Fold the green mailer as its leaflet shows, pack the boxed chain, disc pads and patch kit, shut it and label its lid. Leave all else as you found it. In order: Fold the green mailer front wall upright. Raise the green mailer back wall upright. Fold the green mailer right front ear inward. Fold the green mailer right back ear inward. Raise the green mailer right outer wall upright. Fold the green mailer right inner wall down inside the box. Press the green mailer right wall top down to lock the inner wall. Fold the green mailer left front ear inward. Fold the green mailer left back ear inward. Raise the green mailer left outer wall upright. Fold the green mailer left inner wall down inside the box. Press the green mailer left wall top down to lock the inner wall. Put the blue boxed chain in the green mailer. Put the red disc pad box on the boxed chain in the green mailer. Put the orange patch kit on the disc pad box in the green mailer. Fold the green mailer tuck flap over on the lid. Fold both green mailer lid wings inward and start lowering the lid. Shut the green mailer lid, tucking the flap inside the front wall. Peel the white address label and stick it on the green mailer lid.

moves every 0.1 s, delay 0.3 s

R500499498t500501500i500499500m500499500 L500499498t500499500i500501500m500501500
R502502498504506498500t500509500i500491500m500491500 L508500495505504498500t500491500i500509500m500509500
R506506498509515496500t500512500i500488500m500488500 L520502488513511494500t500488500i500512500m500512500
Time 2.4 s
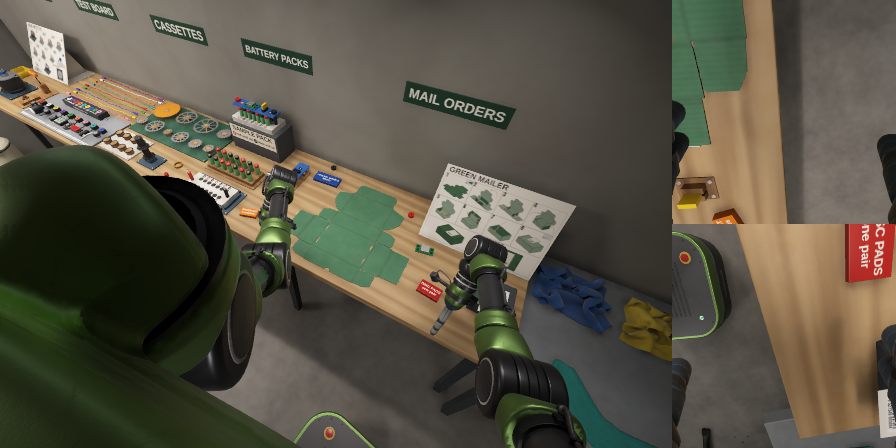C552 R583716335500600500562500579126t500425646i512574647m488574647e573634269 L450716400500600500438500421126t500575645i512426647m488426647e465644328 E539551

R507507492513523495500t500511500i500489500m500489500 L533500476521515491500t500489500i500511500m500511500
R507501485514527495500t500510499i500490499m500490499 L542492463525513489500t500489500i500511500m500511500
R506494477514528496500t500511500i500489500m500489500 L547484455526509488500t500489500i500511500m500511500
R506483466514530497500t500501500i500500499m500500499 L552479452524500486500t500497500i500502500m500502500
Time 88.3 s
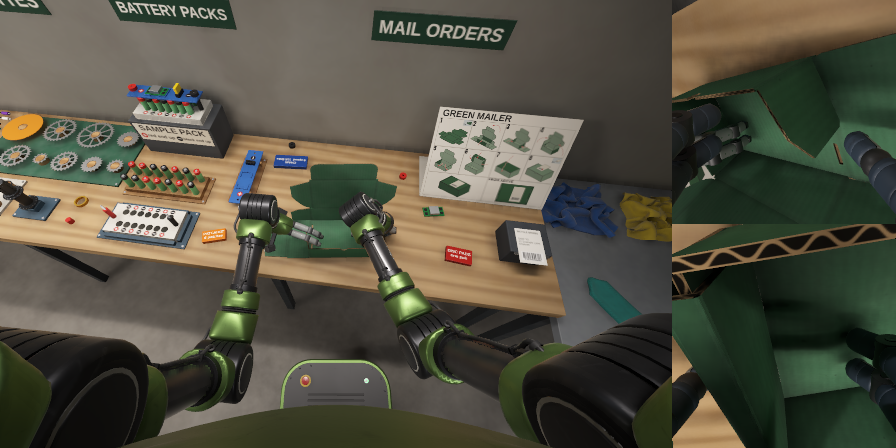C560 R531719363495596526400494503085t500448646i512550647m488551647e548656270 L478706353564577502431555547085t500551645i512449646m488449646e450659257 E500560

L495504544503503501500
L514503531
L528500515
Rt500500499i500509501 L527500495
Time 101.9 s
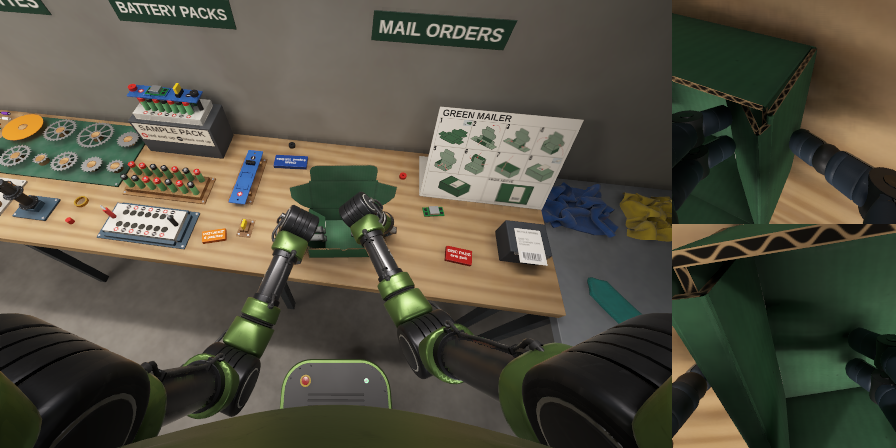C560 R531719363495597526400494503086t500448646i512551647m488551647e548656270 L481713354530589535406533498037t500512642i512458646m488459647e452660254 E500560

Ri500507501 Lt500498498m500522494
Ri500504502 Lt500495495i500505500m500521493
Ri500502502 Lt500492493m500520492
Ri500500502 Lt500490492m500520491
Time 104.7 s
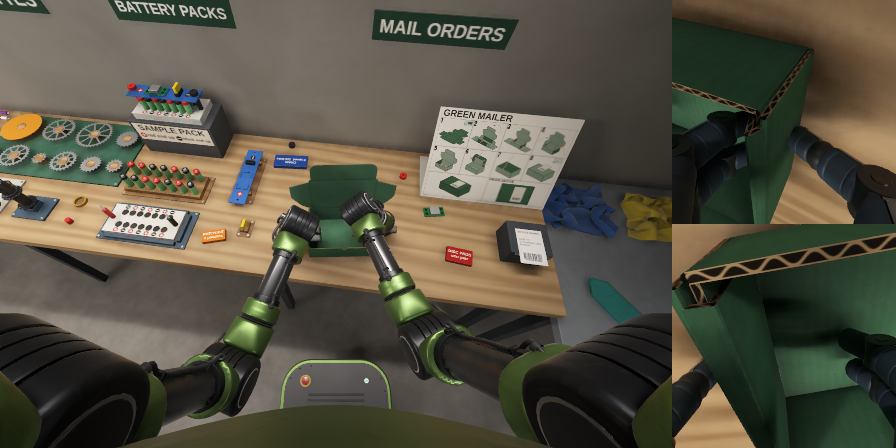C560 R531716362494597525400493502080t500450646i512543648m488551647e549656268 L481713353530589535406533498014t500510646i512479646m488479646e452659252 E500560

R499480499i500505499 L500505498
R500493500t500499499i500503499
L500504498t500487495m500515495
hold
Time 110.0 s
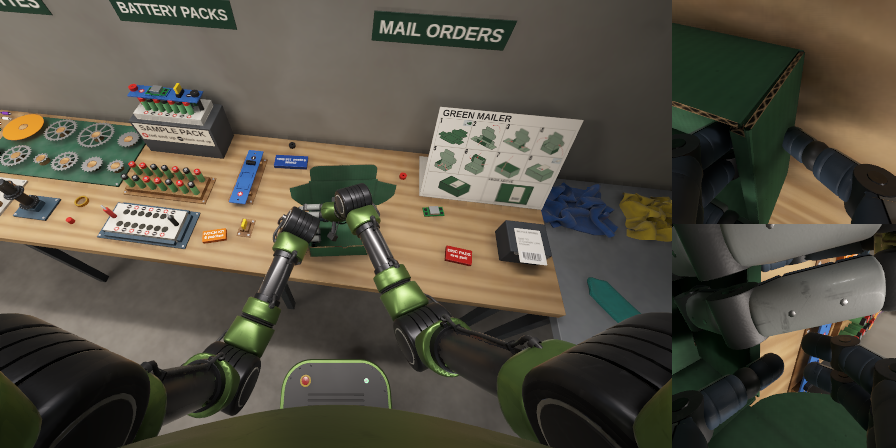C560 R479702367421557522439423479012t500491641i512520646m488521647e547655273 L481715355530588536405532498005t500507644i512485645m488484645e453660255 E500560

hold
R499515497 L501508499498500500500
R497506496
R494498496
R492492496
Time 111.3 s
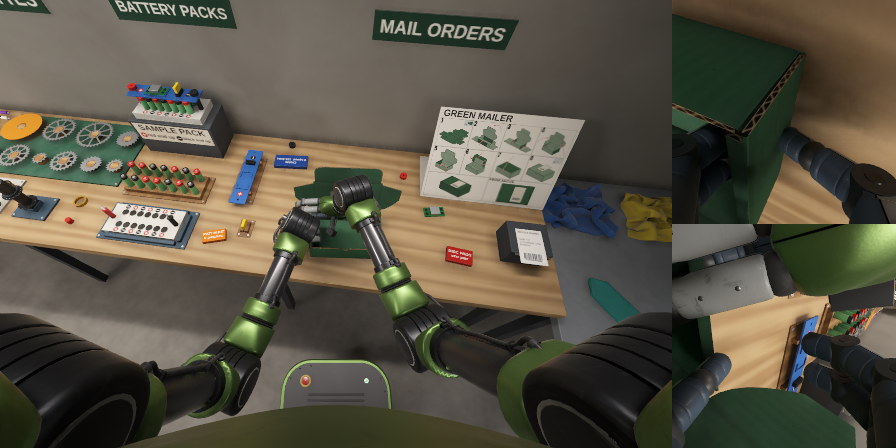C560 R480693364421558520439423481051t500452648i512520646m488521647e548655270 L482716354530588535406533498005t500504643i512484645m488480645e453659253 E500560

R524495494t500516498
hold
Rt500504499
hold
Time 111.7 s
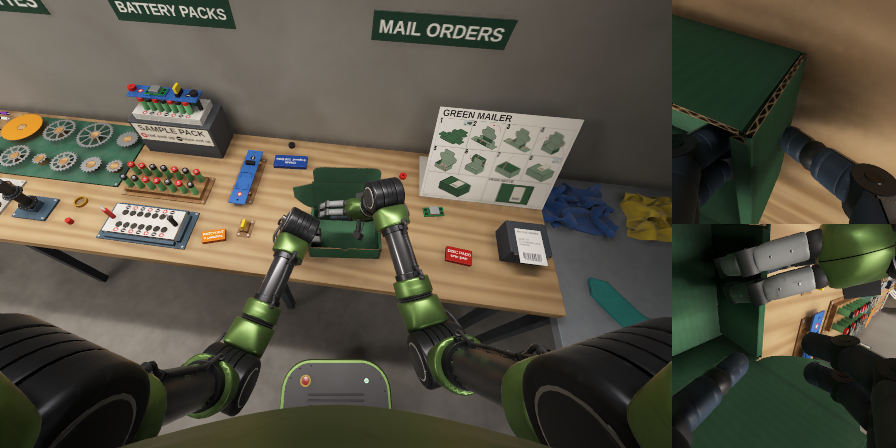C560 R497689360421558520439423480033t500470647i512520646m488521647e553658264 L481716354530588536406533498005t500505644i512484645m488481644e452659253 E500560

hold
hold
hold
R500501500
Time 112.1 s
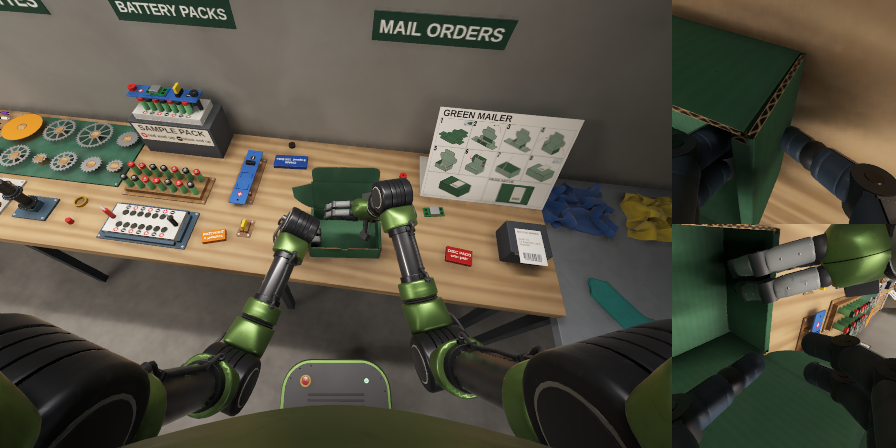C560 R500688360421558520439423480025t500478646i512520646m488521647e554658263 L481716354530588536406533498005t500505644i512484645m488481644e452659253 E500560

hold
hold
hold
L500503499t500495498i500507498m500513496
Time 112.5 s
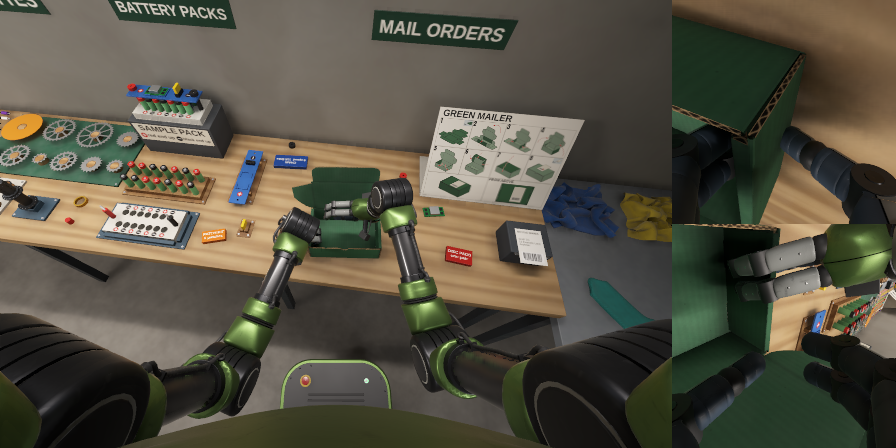C560 R500688360421558520439423480025t500478645i512520646m488521647e554658263 L481716354530588536406533498005t500505644i512484645m488481644e452659253 E500560

L500501500500500500500t500498499i500502499m500504499
L500501501t500501500i500499500m500499500
Lt500502500i500498500m500498500
Lt500504500i500497500m500498500
L499499499t500504500i500496500m500497500
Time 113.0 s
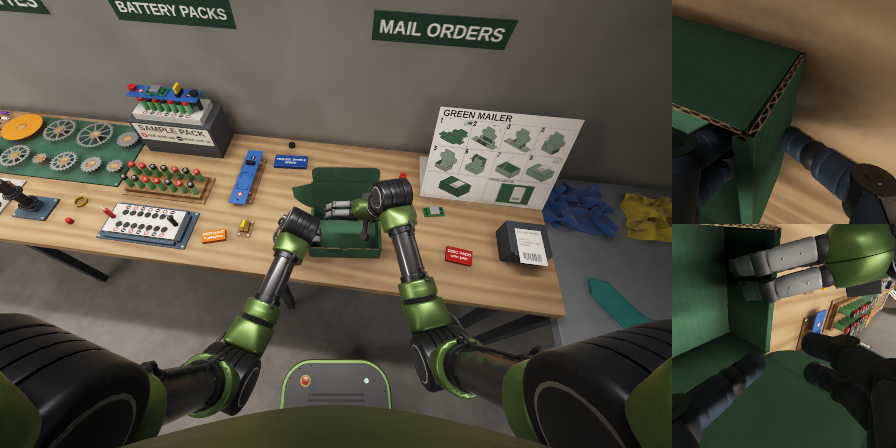C560 R500688360421558520439423480025t500478645i512520646m488521647e554658263 L481716354530589535406533498006t500505644i512484645m488481645e452659253 E500560

L499492499t500521501i500487501m500486501
L500484499t500527501i500480501m500479501
L500470499i500484501m500484501
L500460499t500512500i500492501m500493501
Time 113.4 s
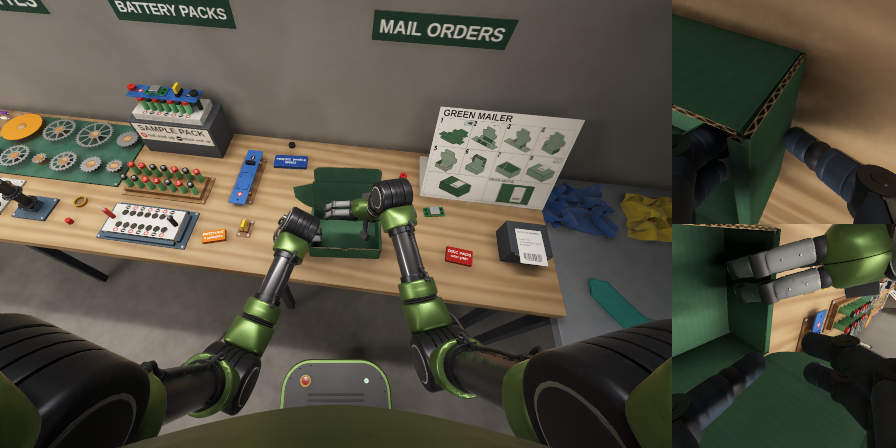C560 R500688360421558520439423481025t500478645i512520646m488521647e554658262 L481716354530589535406533498013t500509644i512481645m488478645e453659253 E500560

L500458499i500500501m500501501
L500464499t500502500i500501500m500504500
L500478499m500504500
Lm500503500
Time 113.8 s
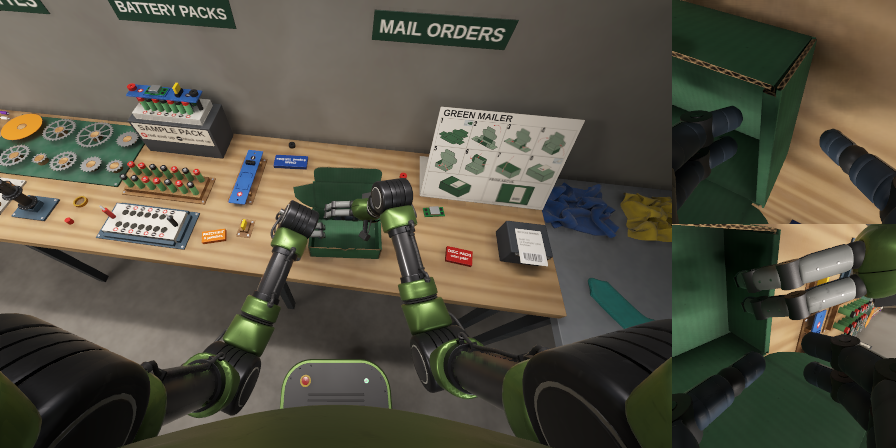C560 R500688360421558520439423480025t500478645i512520646m488521647e554658262 L481707354530588536406533498056t500535645i512463646m488460646e453659253 E500560

L500497499
hold
hold
hold
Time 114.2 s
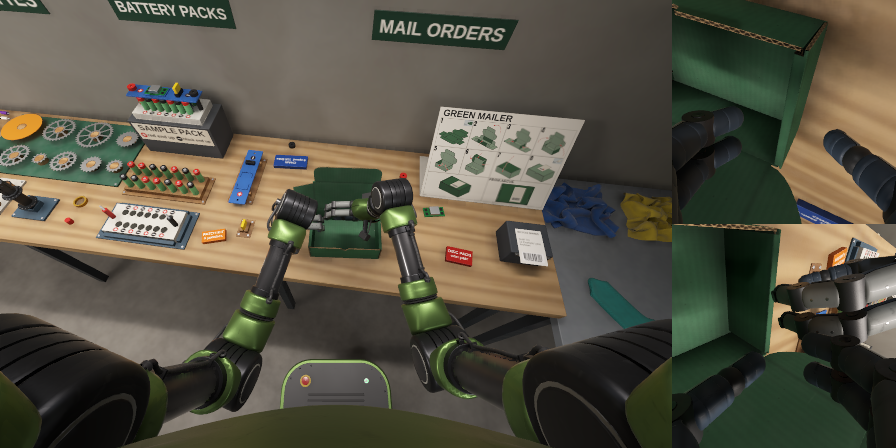C560 R500689360421558520439423480025t500478645i512520646m488521647e554658262 L481697354530589535406533498055t500536645i512464646m488464647e453659254 E500560

hold
hold
L500499498
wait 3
R505498491503492495500t500496500i500505500m500504500 L494499497499509501500t500504500i500496500m500496500
R512496482507483490500t500487500i500513500m500513500 L486499494497520503500t500513500i500488500m500487500
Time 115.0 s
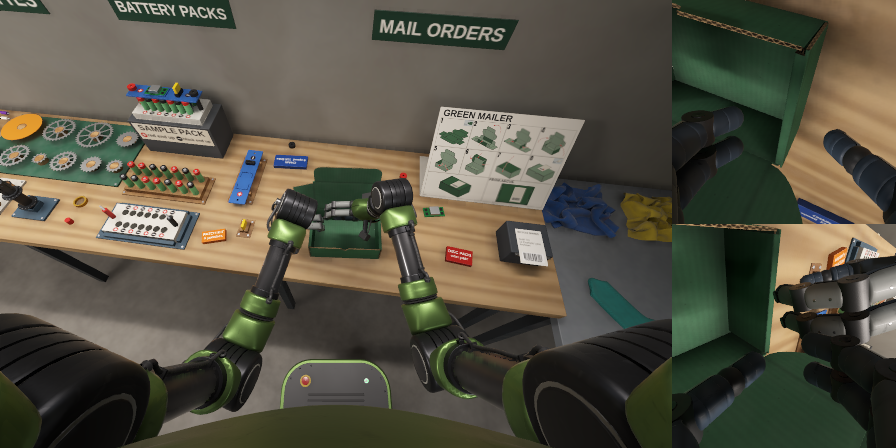C560 R500689360421558520439423480025t500478645i512520646m488521647e554658262 L481697354530588536406533498055t500536645i512464646m488464647e453659254 E500560

R523494469511471482500t500479500i500520500m500520500 L478497489495535507500t500520500i500480500m500480500
R532494460513462475500t500475500i500525500m500525500 L475495484495546513500t500518500i500482500m500482500
R538493453513458468500t500473500i500527500m500527500 L481492480495551519500
R538493452512459466500t500475500i500526500m500527500 L489490478496551523500
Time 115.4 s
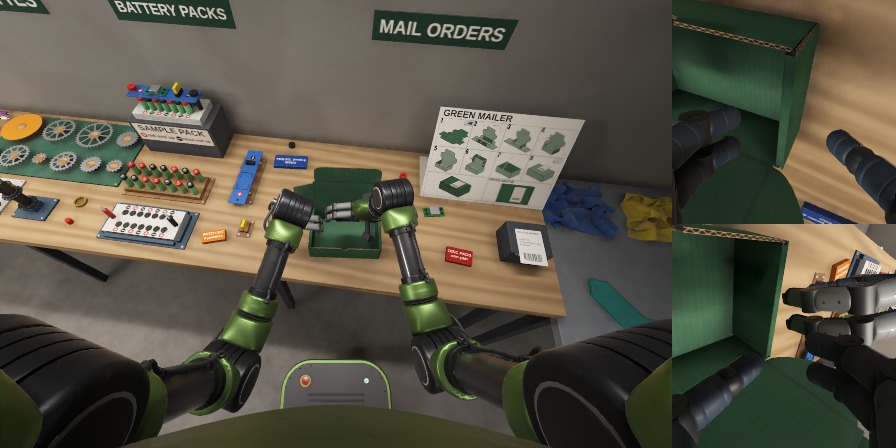C560 R502688357422561515437427473034t500474645i512525647m488525647e554658261 L479697353532589531405532507064t500541646i512460647m488460647e452659254 E500560

R527493457510466467500m500518499 L495488476496551525500
R515493463509472471500 L497487475497552525500
R512493466509473473500 L496488473498552524500
R515494466509471474500 L495489473498551522500
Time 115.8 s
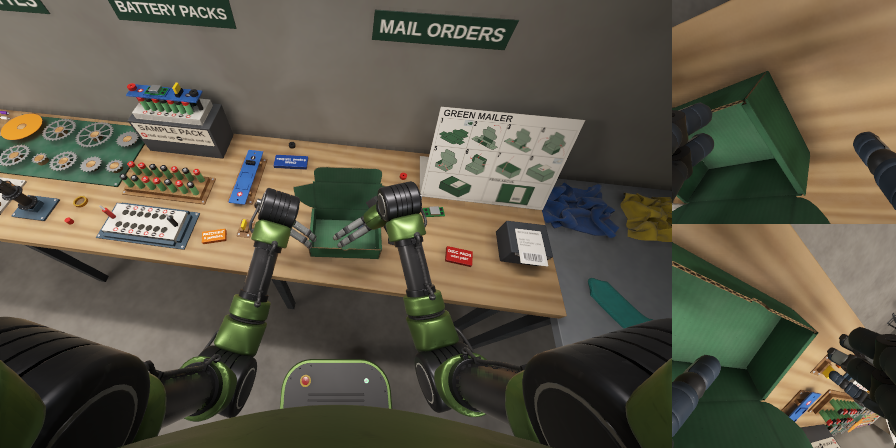C560 R515686342446584495440457432097t500442646i512556647m488556648e556659253 L473695346525597507421516559098t500558646i512443647m488443647e451660251 E500560

R514494469510472477500 L496491477499543519500
R510494473510476481500 L498492484499533514500
R505496483507485488500 L500495491500519508500
hold
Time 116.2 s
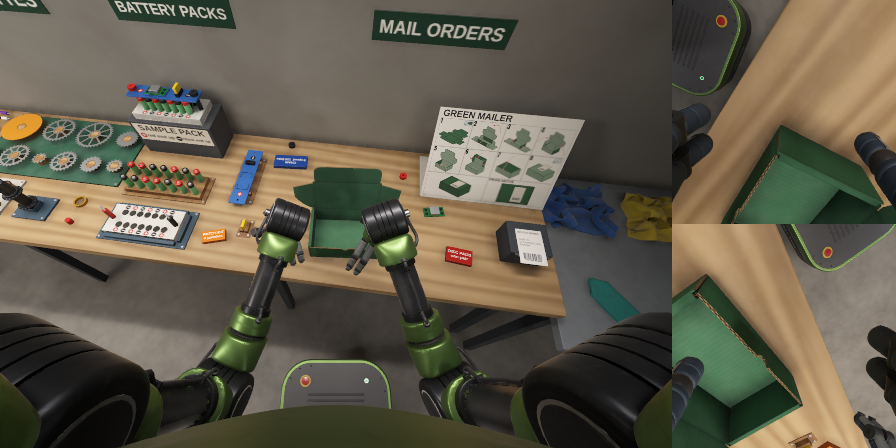C560 R522685329481598493459486410113t500434646i512565647m488565646e558660244 L471691337495600497469501595099t500559646i512443647m488443647e450660245 E500560

L500499499500502501500
hold
hold
hold
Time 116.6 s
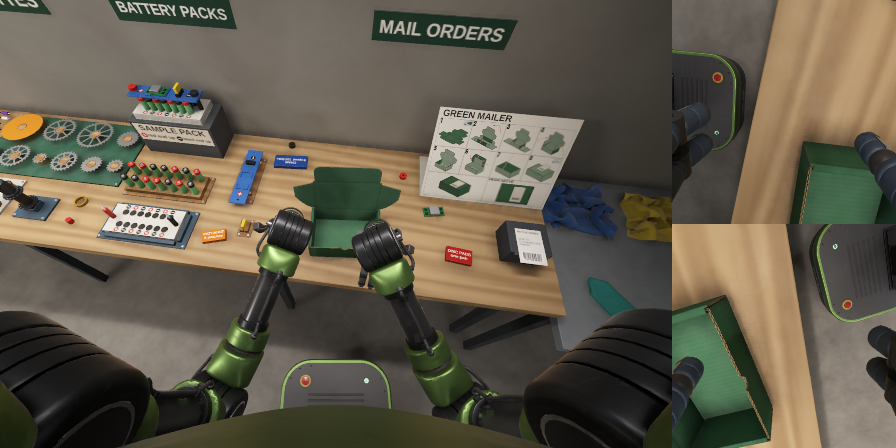C560 R525683323500600500478500402114t500434646i512565647m488565646e563660237 L470689334481598500499500600099t500559646i512443647m488443647e448660241 E500560

hold
R500499497 L500499498
R500499497 L500499498
hold
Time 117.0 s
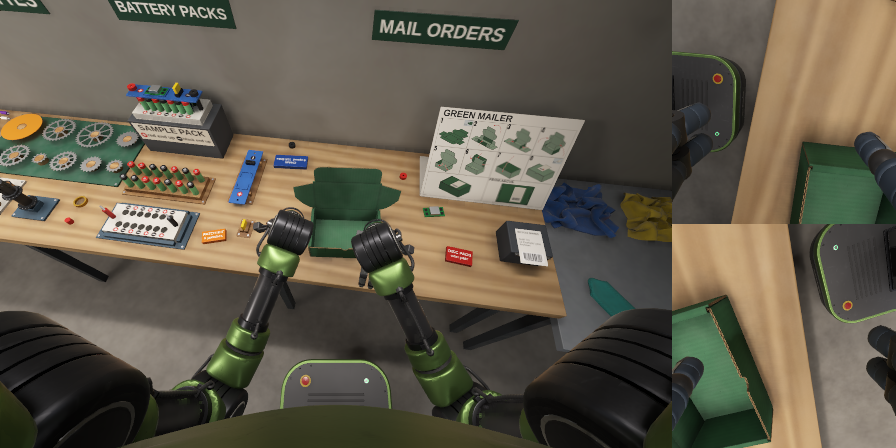C560 R525683323500600500478500402114t500434646i512565647m488565646e563660237 L470689333481598500499500600099t500559646i512443647m488443647e448660240 E500560

hold
hold
B502502501
B507510504
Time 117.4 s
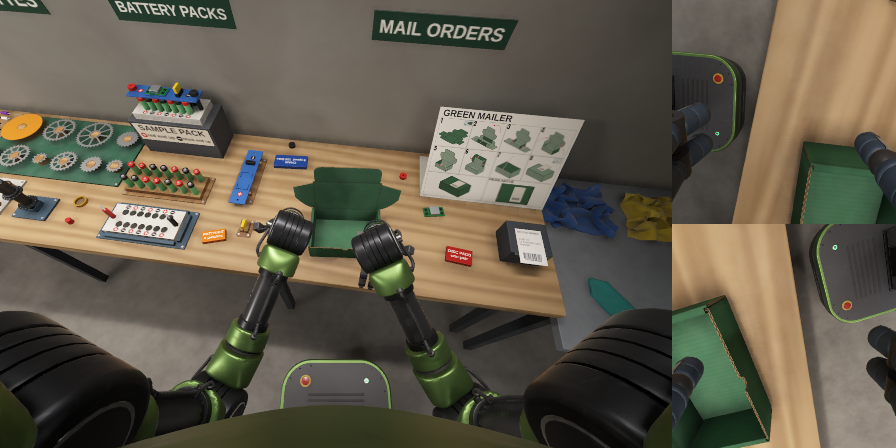C560 R525683322500600500478500402114t500434646i512565647m488565646e563660236 L470688333481598500499500600099t500559646i512443647m488443647e448660240 E500560

L499500499 B515520509
B522530514
B528539519
R495501503 B533546522
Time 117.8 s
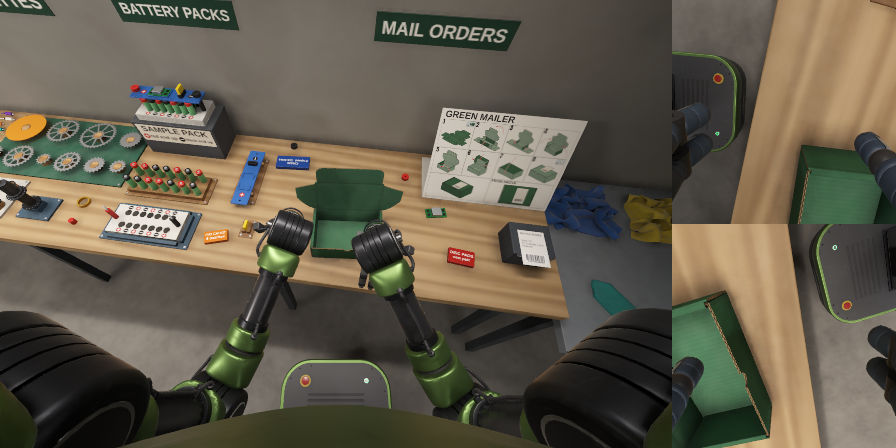C560 R524683323499600500478500402114t500434646i512565647m488565646e562660237 L469688334481598500499500600099t500559646i512443647m488443647e447660241 E500560

B536550523
B537551524
B536550524
B533546523
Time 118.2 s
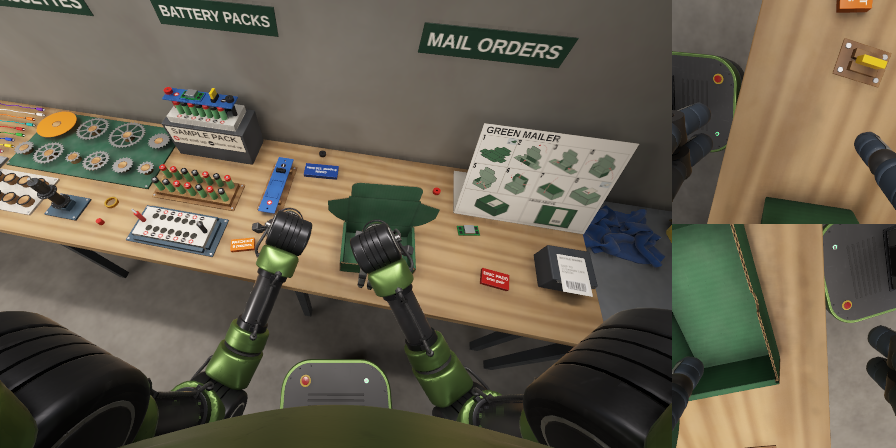C560 R525683322500600500478500402114t500434646i512565647m488565646e565660234 L469688333481598500499500600099t500559646i512443647m488443647e450660238 E500560

B529541520
B525534516
B519525512
B511515507
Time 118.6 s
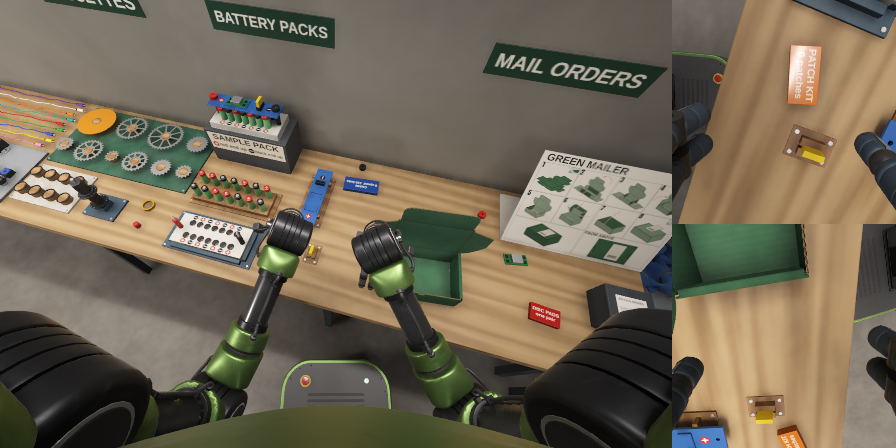C561 R526683322500600500478500402114t500434646i512565647m488565646e566660233 L470689333481598500499500600099t500559646i512443647m488443647e451660238 E500560

hold
hold
R503499497
hold
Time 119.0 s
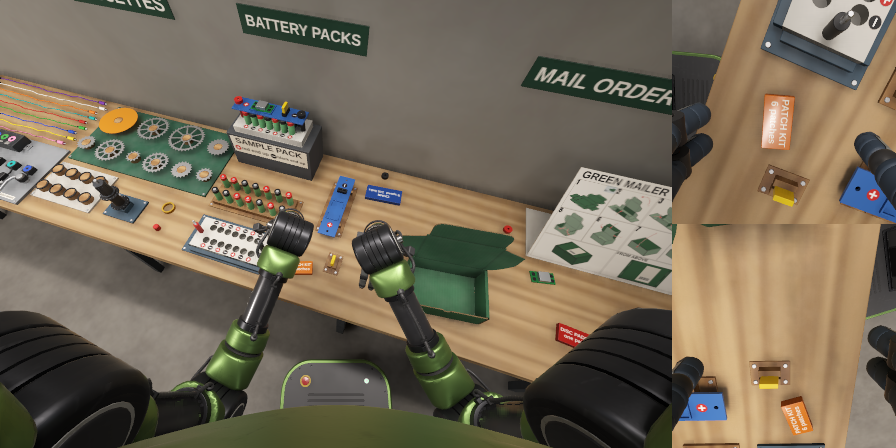C561 R526683321500600500478500402114t500434646i512565647m488565646e565660234 L471689332482598500499500600099t500559646i512443647m488443647e450660238 E500560

hold
hold
hold
hold
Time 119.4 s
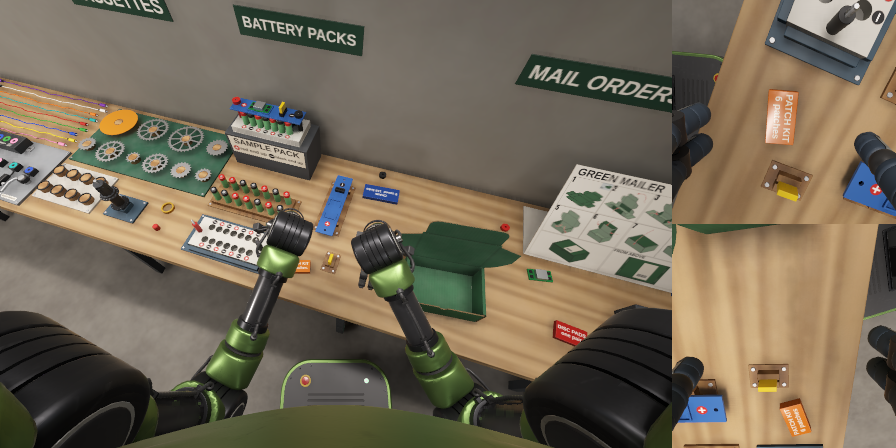C560 R525683322499600500478500402114t500434646i512565647m488565646e562660237 L469688333481598500499500600099t500559646i512443647m488443647e447660241 E500560

hold
hold
hold
hold
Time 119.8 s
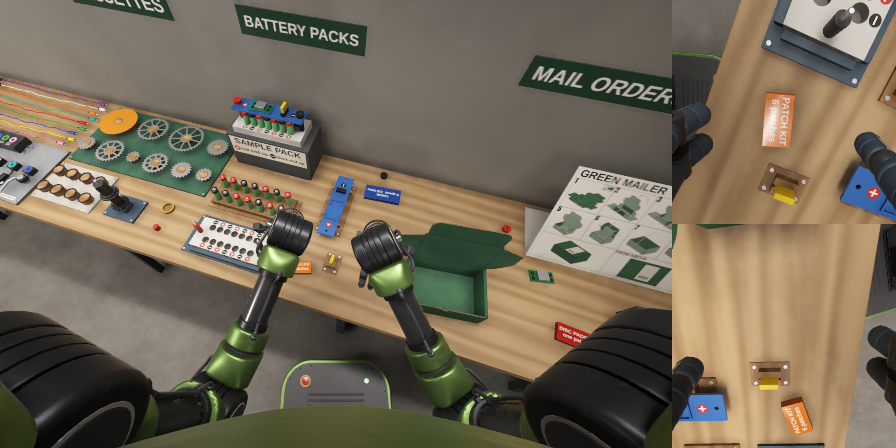C560 R525683322500600500478500402114t500434646i512565647m488565646e563660236 L470689333481598500499500600099t500559646i512443647m488443647e448660240 E500560

R503502512500502499500
R507504526500504498500
R514507547499506496500
R519510562499507495500
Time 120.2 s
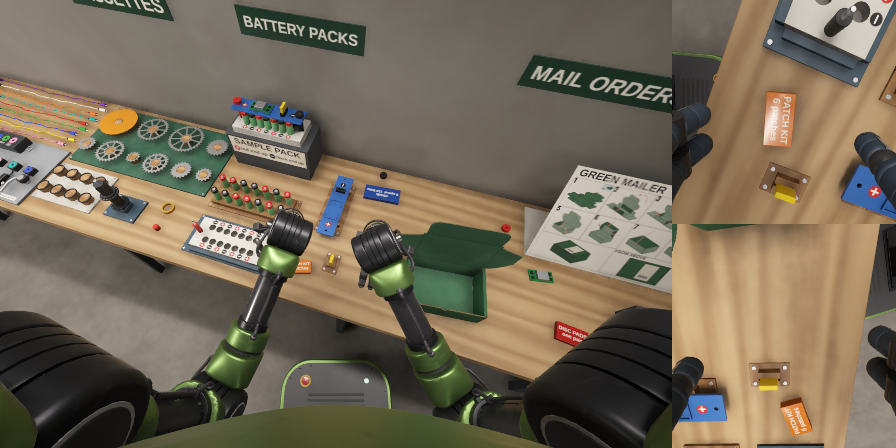C560 R525683322500600500478500402114t500434646i512565647m488565646e563660237 L470688333481598500499500600099t500559646i512443647m488443647e448660240 E500560

R521511571499506496500
R521511573
R522510572
R524509570
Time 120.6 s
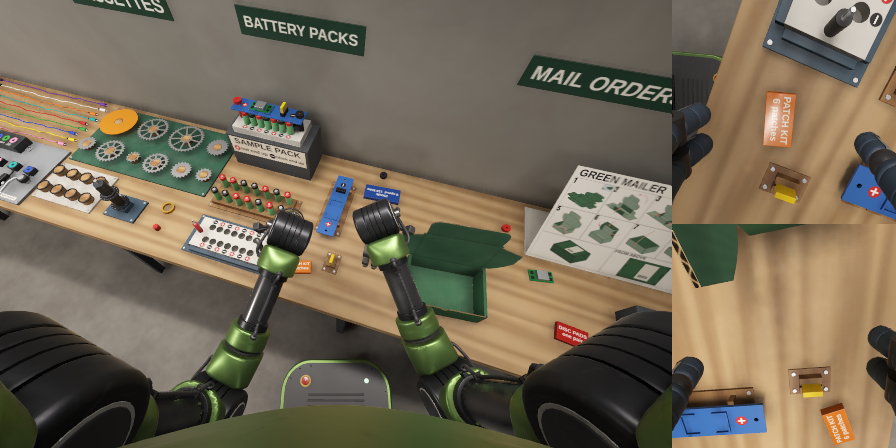C560 R530686340504600498471500404114t500434646i512565647m488565646e557660248 L470688333481598500499500600099t500559646i512443647m488443647e448660240 E500560

R525509570501499501500
R526510570501497502500
R527511571501495503500
R526512570502494503500
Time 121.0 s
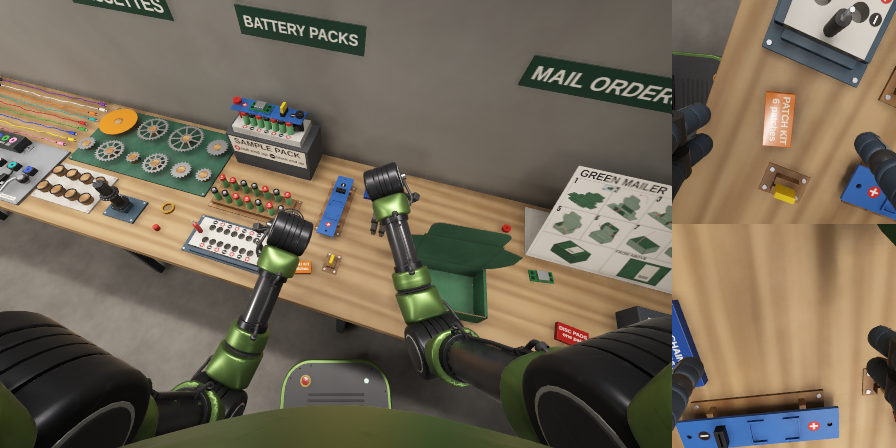C560 R538690366505600497469499405114t500434646i512565647m488565646e552657267 L470688333481598500499500600099t500559646i512443647m488443647e448660240 E500560

R522510560503494503500
R517507545503495503500t500499500
R510503525
hold
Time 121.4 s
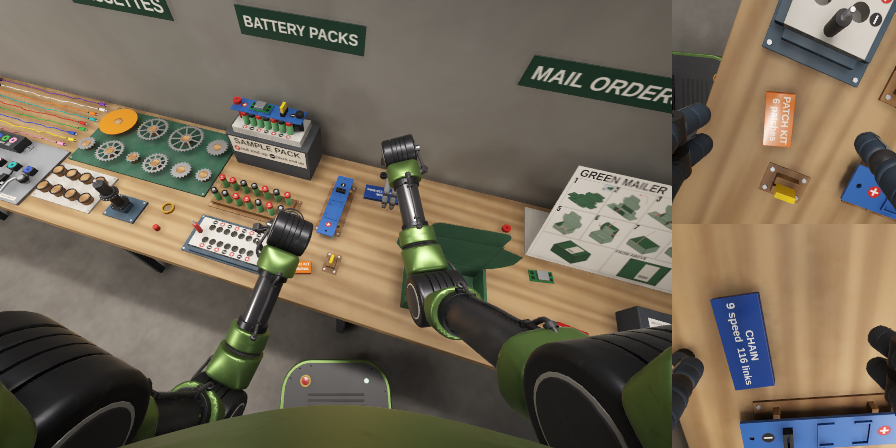C560 R547695391502600497475498403114t500434646i512565647m488565646e552648288 L470688333481598500499500600099t500559646i512443647m488443647e448660239 E500560

hold
hold
hold
hold
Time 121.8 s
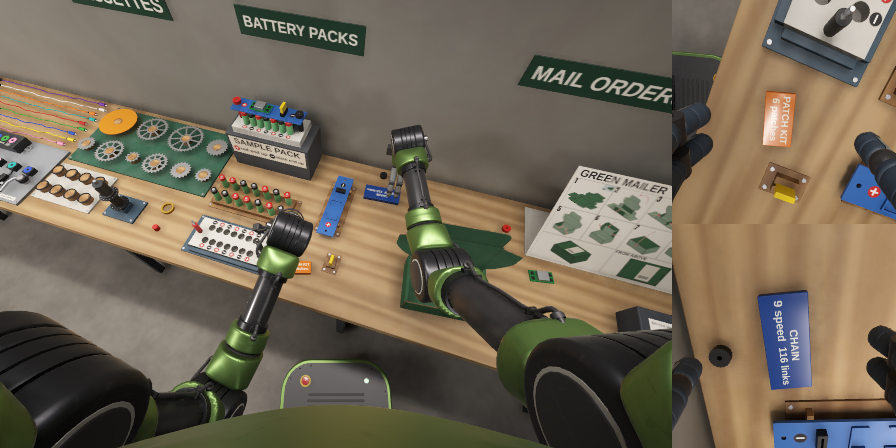C560 R550696400500600499478499402115t500433646i512565647m488565646e554642297 L470688332481598500499500600099t500559646i512443647m488443647e447660239 E500560

hold
R500500500
hold
R499499500
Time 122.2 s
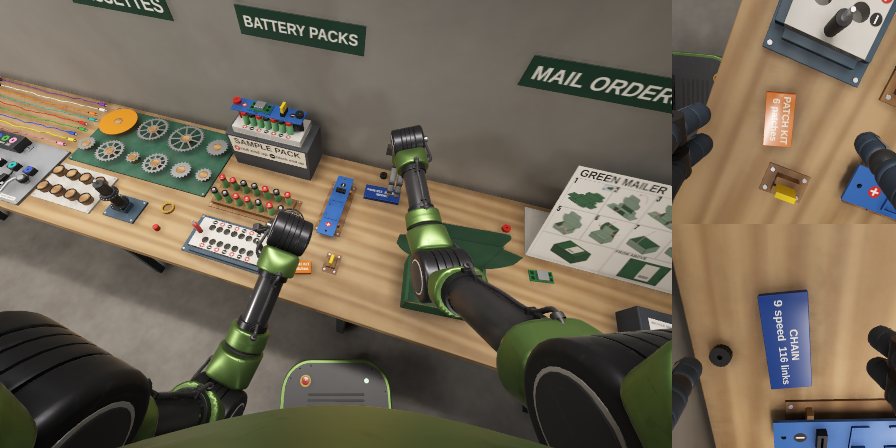C560 R550696401500600500478500402115t500433646i512565647m488565646e554643297 L470688333481598500499500600099t500559646i512443647m488443647e448660239 E500560

hold
hold
hold
Rt500503500i500497500m500495501
Rt500511500i500489500m500487501
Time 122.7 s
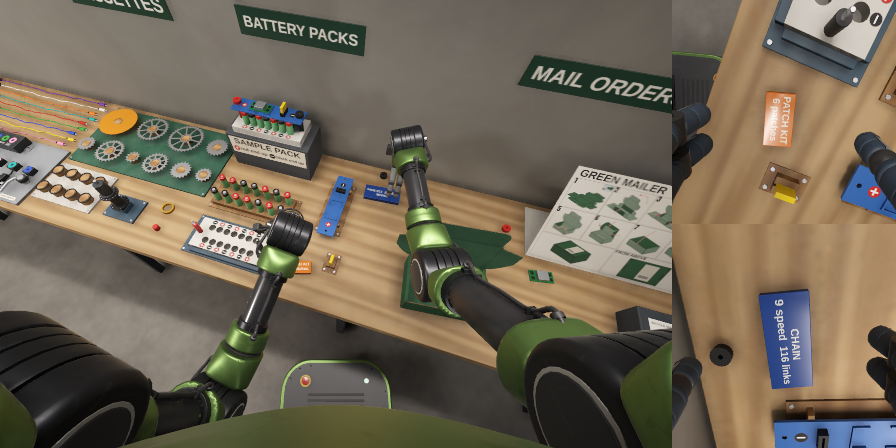C560 R550696401500600500478500402115t500433646i512565647m488565646e554642298 L470688333481598500499500600099t500559646i512443647m488443647e448660239 E500560

Rt500511500m500488500
Rt500505500i500500499m500501500
Rt500508500i500494500m500494500
Rt500502500i500497500m500497500
Rt500508500i500493500m500494500
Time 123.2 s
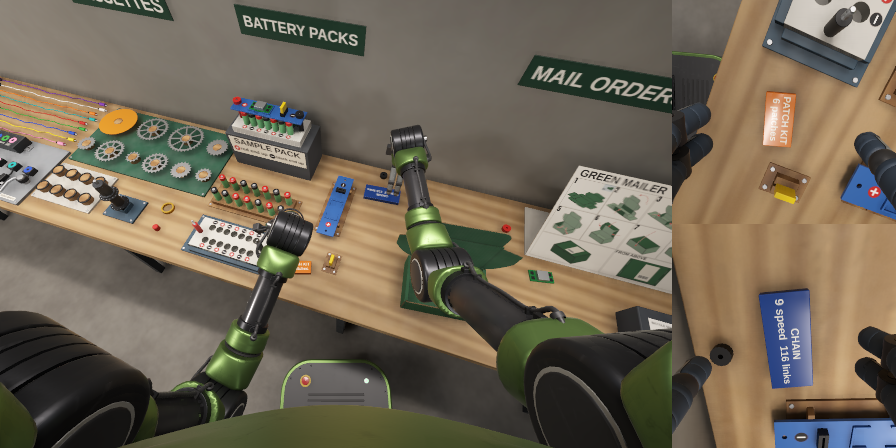C560 R550696401500600500478500402097t500442646i512556647m488555647e554642298 L470688333481598500499500600099t500559646i512443647m488443647e448660239 E500560

Rt500522499i500483500m500484500
Rt500505500i500496500m500496500
Rt500493500i500504500m500504500
Rt500487500
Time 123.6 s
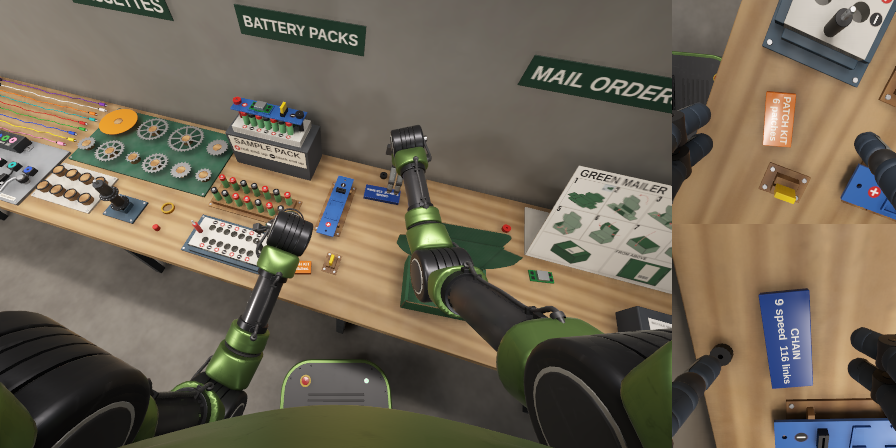C560 R550696401500600500478500402088t500447646i512552647m488552647e554642298 L470688333481598500499500600099t500559646i512443647m488443647e448660239 E500560

Rm500506499
hold
hold
R494512500
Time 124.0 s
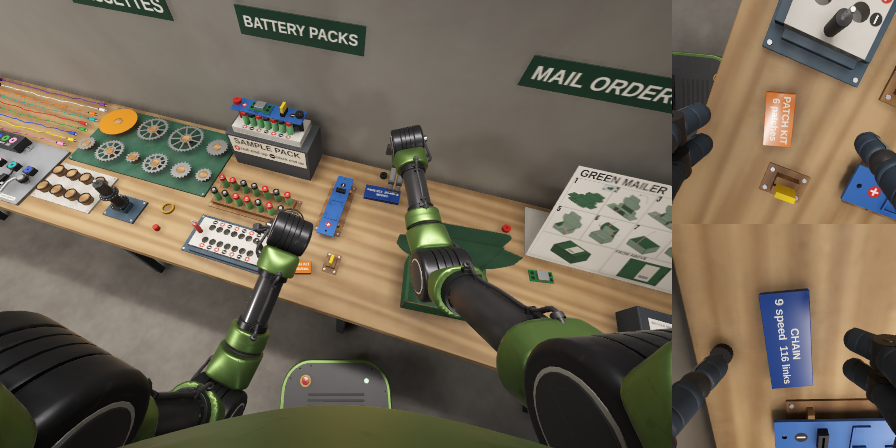C560 R550696401500600500478500402083t500449646i512550647m488550647e554642298 L470688333481598500499500600099t500559646i512443647m488443647e448660239 E500560

R488526501
R482540502501500500500
R480544503
R485538501
